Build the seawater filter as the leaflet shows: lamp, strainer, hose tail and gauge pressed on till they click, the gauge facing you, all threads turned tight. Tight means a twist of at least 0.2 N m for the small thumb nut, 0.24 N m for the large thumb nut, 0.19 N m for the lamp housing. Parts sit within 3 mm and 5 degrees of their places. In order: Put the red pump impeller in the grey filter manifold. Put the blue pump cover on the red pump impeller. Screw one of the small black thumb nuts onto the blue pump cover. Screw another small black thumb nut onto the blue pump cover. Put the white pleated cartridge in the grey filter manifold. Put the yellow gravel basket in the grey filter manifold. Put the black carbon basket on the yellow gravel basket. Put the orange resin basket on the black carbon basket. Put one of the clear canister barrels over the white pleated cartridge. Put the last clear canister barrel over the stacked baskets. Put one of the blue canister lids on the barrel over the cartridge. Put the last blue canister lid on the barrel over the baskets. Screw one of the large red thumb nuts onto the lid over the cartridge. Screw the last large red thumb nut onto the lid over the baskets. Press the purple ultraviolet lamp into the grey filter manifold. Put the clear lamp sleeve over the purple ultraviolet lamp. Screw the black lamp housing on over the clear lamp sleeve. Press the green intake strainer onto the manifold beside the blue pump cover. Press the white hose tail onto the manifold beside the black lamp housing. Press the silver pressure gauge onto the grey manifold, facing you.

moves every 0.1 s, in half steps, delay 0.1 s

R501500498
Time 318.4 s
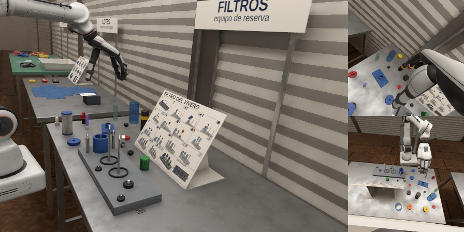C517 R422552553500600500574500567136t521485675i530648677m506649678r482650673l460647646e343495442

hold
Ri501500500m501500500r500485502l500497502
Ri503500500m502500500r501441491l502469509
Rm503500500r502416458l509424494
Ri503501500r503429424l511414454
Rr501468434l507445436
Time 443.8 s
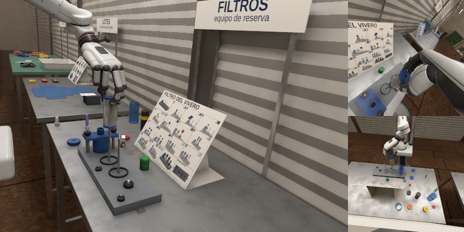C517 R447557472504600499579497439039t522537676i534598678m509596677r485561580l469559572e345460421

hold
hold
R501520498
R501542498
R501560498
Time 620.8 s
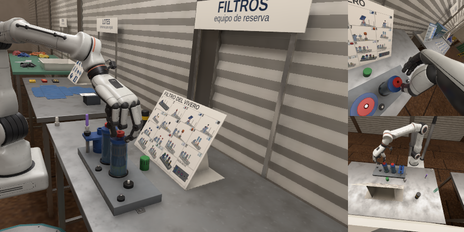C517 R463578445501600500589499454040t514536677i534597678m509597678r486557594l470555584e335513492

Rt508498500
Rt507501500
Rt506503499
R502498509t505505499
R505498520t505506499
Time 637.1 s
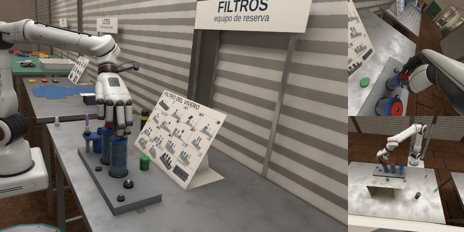C517 R460580452499600501545501411024t521548676i534594677m509593677r486557588l470557579e338513490

Rr500501496l500501497
hold
R500498500500506500500t502517495r500501496l500501497
R500498500500520500500
R500498500500532500500m499491497r499501497l500501497
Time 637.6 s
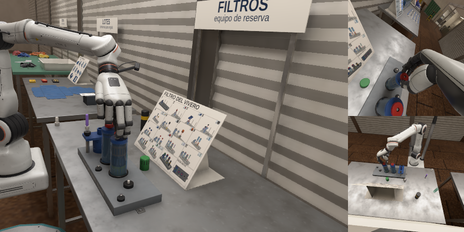C517 R460579452500600501541501409024t521548676i534594677m509593677r486558582l470558575e339513490

R502498501500536500500
R502500501499538502500t505519494i498491498m499490496r499502498
R500500500499538502500t506522493i498490498m500488496
R500498500499538502500t508525491i498490497m500487495r500502499
R500500500501538502500t509526491i498489497m499486495
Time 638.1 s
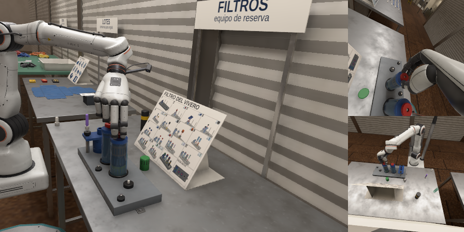C517 R460579452501600500509500400023t517549675i534593678m509593678r485560580l469559572e348513490

R500500500501534502500t510526491
R500500500499524502500
R500500500500516500500
R498498499502514501500t512527491
R498498499500498500500
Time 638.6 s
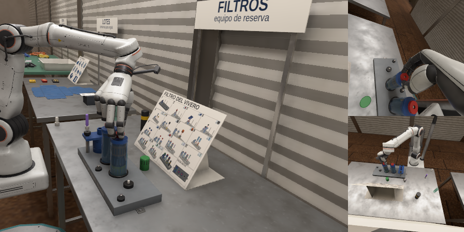C517 R461579452501600500486500401023t516549675i534592677m509594678r486561580l469559572e357514489

hold
Rt513527490
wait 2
Rt509519494i498492498m500490496
Rt503506499i499498500m500497499
Rt500499500i500501500m500501500
Rt500499500i500501500m500501500
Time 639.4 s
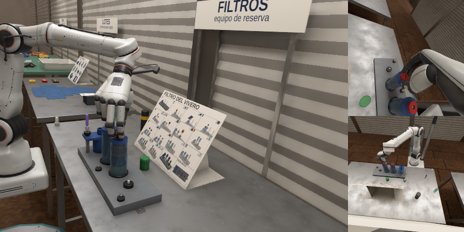C517 R461579452501600500488500401025t517548676i534593678m509594678r486561580l469559572e356514489

Rt501499500i500502500m500502500
Rt501498500i500502500m500502500
Rt502493500i500505500m500505500r500499502l500499502
Rt504489500m500503500r500499505l500498505
Rt504492500i500502500m500501500r500498505l500498504
Ri500499500m500498500r500498509l501498507
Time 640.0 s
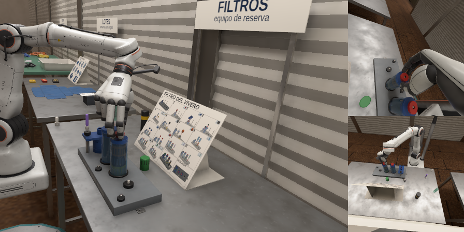C517 R461579452501600500488500401038t518540676i534598678m509599678r486560582l469558574e356514489

Rt501499501i500498500l501500505
Rr500499507l501500504
Rr500500503l500500502
Rr500500503l500500502
Rl500500502
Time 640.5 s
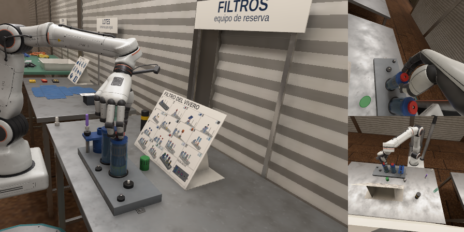C517 R461579452501600500488500401040t521535677i534597678m509597678r486558593l469556582e356514489

R498494501
R493474509500498500500l501499501
R487458523500494500500t501504500i500497500m500497500l501499501
R471460552500490500500t501505499i500499500m500498500
R455474577500486500500t501514497i499494499m500494498r500500497l501500498
R447486591500484500500t500503499i500499500m500499499r500499500l501500500
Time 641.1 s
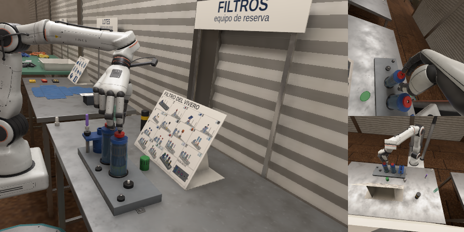C517 R458573458501600500492500400035t521539677i534595678m509595678r486558594l470556584e352513490

R444494594499482502500t501509498i499496499m500496499r500500497l500500498
R443502596501478502500t500494501i500502500m500502501r500500501l500500502
R444506594501476502500i500501500m500501501
R445508592501476502500t499493502i501501501
R446508595504474501500
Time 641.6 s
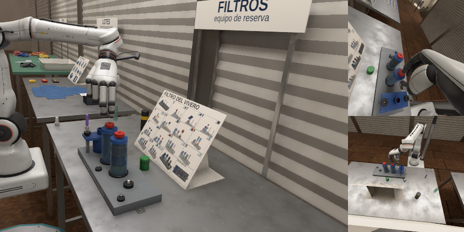C517 R443572483501600499510498401030t522542676i533594677m509594677r486557593l470556584e335513488

R446510595504472501500
R444512594503472503500
R443514596503472503500
R446514595503472503500
R446514593503472503500
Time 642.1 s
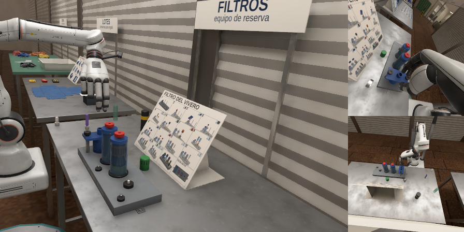C517 R428574509501600498535498406033t521539677i534593678m509594678r486557594l470556585e327514480

R444516594503470503500
R446516593503472503500
R446518593503472503500
R446522595503472503500
R446524593503474503500
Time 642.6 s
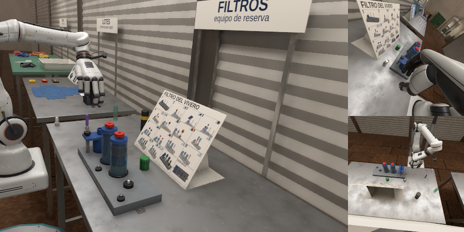C517 R414578534501600498558497419033t521540677i534593678m509594678r486557594l470556585e330514475

R447528591503476503500
R449530590505478504500
R451536584505482504500
R458538573503484503500
R466540559503486503500
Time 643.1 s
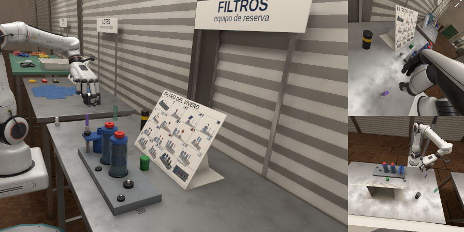C517 R400586559501600498574498433033t521540677i534593678m509594678r486557594l470556585e338513481

R476540541503490503500
R487536523
R495528511504496501500
R498514501
hold
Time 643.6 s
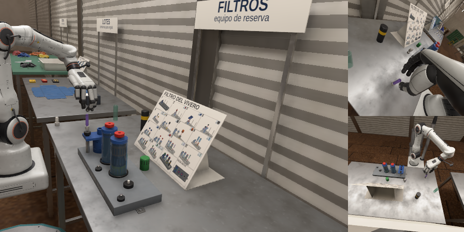C517 R394596569500600499579499439033t521540677i534593678m509594678r486557594l470556585e340513488

hold
hold
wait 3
R503500497
hold
hold
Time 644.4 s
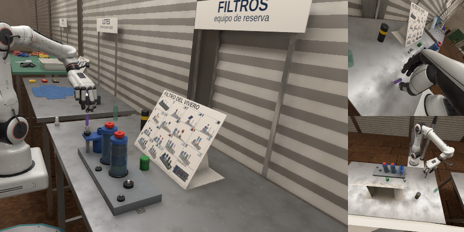C517 R394597569500600500579500439033t521540677i534593678m509594678r486557594l470556585e340513487

R501502498
R501518498
R501534496
R501542496
R501542498t500502500i500498500m500498500
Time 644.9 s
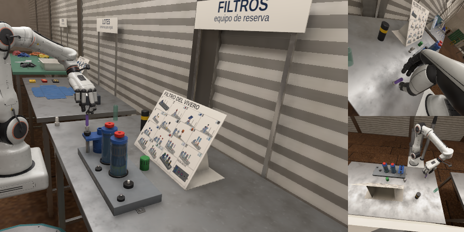C517 R394601569500600500579500439033t521540677i534593678m509594678r486557594l470556585e340513488

R499534498t500504499i499499500m500499500l500500499
R501524498t501508498i499497499m500497499r500500497l500500497
R501512498t500501500i500499500m501500500r499500500l500499500
Rt500504500i500498500m500498500r500500499l501500499
Rt500506498i500496499m500497499r500501496l501501497
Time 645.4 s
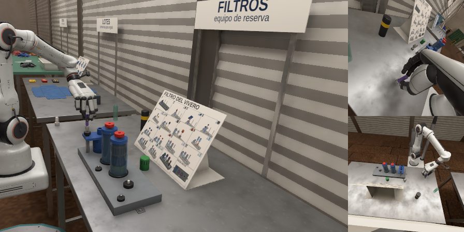C517 R394609569500600500579500439025t522545676i533591677m509592677r486557592l470556583e341513490

Rt500499500i500499500m500499500r500500501l500500501
Rt500501501i500497501m500496501
Rt499498502i500498501
Rt500502501i500496500m500496500
Rt500504500i500494500m500495500l501500500
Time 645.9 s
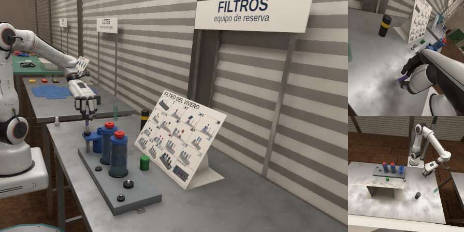C517 R394609569500600500579500439020t522547676i533587678m509588678r486557593l469555585e341513490

Rt500505500m500495500
Rt500505500i500495500m500495500
Rt500504500i500494500m500495500
Rt500502500i500494500m500495500
Rt500499500i500499500m500495500
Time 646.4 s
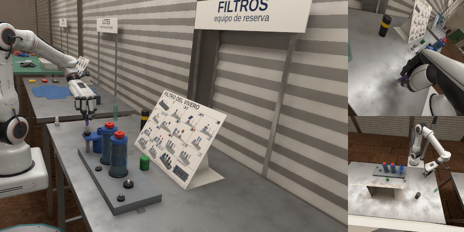C517 R394609569500600500579500439008t521552677i534581679m509581678r486557593l470555585e341513490

Rt500502500i500498499m500499500
Rt501508498i499495499m500499499r500500499l500500499
Rt501512497i499493498m500498498r500500496l501500496
Rm500496498
Rt501511497i498493498m500495498r500500496l501501496
